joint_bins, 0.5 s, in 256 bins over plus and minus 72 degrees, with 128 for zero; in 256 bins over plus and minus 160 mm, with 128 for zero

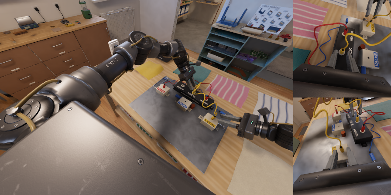R joints 89 56 -116 112 -12 15 68, 509 -174 80, 18 83 -53, 98 -21 0, 28. L joints 90 8 -115 48 -36 53 51, 660 19 76, -16 -69 -71, -98 22 0, 28. Torso joints 732. Base. Camera 114 38 560, 51 32 -80, 53 -85 0

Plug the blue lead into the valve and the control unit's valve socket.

155 114 125 128 92 126 145 65 143 128 118 132 117 129 128 65 127 128 128 128
